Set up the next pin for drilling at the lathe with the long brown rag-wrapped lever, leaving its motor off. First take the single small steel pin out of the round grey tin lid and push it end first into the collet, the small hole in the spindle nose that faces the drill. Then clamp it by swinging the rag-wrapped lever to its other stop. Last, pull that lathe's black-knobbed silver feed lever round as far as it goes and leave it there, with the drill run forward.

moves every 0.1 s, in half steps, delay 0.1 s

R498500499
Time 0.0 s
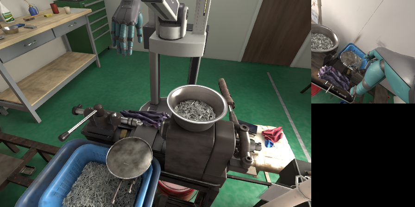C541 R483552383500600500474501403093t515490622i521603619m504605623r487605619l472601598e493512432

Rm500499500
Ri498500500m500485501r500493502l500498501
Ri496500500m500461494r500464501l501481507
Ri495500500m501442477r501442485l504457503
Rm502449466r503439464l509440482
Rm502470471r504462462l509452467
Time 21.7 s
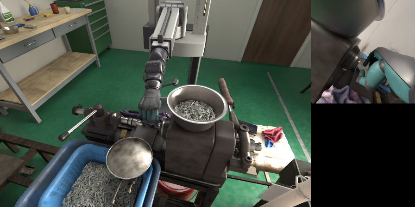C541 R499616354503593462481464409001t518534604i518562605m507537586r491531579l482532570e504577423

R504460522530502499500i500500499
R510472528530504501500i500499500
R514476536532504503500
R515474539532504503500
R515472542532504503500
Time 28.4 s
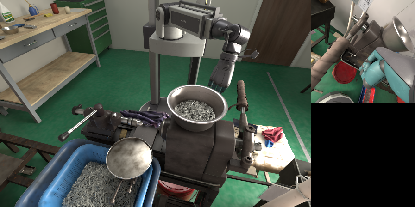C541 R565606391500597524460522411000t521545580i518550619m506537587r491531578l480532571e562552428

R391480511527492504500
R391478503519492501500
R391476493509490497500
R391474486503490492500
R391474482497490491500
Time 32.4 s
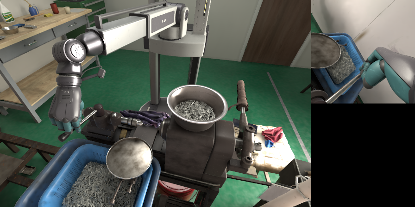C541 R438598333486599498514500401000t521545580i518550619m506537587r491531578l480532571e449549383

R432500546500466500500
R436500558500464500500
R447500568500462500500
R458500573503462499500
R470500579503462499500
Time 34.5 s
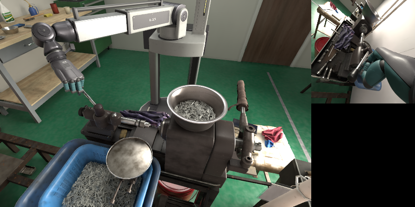C541 R423598379492599489584501445000t521545580i518547618m506537587r491531578l480532571e419549414

R504500505500496500500
R504500505i499503501
R505500503500498500500i499504501
R505502503500498500500
R503502502500498500500i500499500
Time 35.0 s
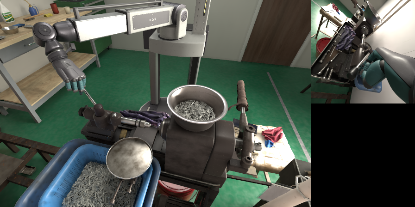C541 R424598380492599488585501447000t521545580i518550619m506537587r491531578l480532571e420549415

R503500502500498500500i500498499
R505500503500496500500i500496499
R505500503i500499499
R500500500500500500500i500499500
R498500499i500498499
hold
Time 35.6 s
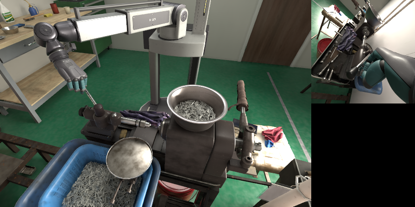C541 R425598380493599488586500449000t521545580i518548618m506537587r491531578l480532571e420549416

Ri501496498
hold
Ri500497499
Ri500497499
R493500493497504501500i501497499
R484498484494510501500i501496498
R480484477486514503500i499503501
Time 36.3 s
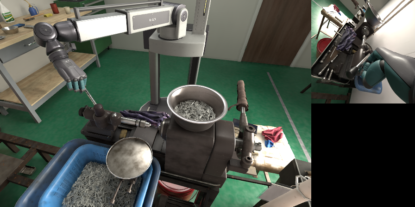C541 R425598380492599488585500448000t521545580i519543616m506537587r491531578l480532571e420549416

R479468474478516504500i499506503
R482452476472514505500i499507503
R487442477468510507500i499504502
R492444480471506507500
R493456486478504504500i499501500
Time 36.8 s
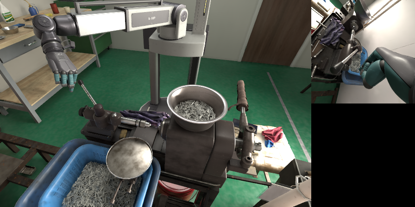C541 R420588373486594469579491439000t521545580i518549619m506537587r491531578l480532571e420544420

R494474491486504503500
hold
hold
Ri500499500
hold
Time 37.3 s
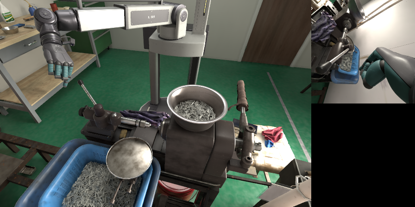C541 R419581371483590459577486438000t521545580i518550619m506537587r491531578l480532571e421541423

Ri500501500
Rt500500508i499511503m500502507r500500502
Rt497486530i499529504m499517523r498507519l499502508
Rt495461540i501540502m498538534r496530539l497514525
Rt494449532i503537499m499555528r496557540l491545533
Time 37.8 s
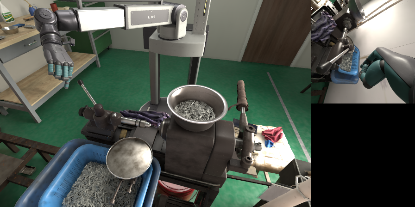C541 R419581371483590459577486438002t520540599i517568623m505545602r490534590l480533576e421541423

Rt497459514i504528496m499546514r498559523l492562520
Rt498476502m500528503r500541505l496549505
Rm500516499r501521497l499525495
Rr500512497l500512494
hold
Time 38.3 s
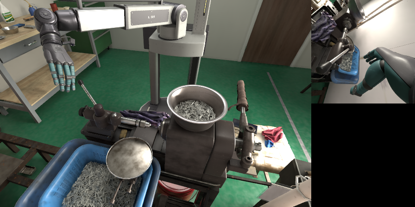C541 R419581371483590459577486438093t515491622i521603619m504602623r488601621l472596601e421541423

R499500497
hold
hold
hold
hold
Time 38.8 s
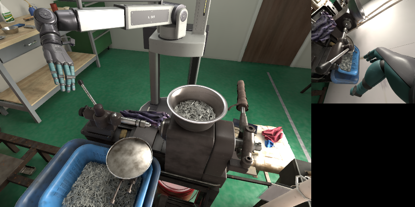C541 R419581370483590459577486438093t514490622i521603619m504605623r488606619l471602598e421541423

hold
hold
hold
hold
hold
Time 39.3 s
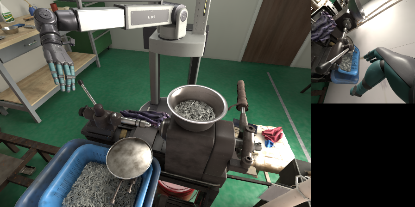C541 R419581370483590459577486438093t514490622i521603619m504605623r488606619l471602598e421541423

done
